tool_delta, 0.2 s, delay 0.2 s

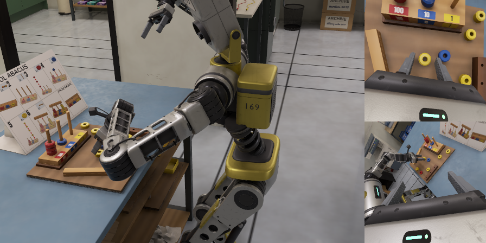R -141 528 1721, -43 58 -69, -59 40 70, 110. L -326 830 1340, -51 82 24, 42 0 91, 51. Base. Camera 885, -1 48 88, 100 3 0

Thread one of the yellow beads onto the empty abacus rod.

R500500500 L492502520
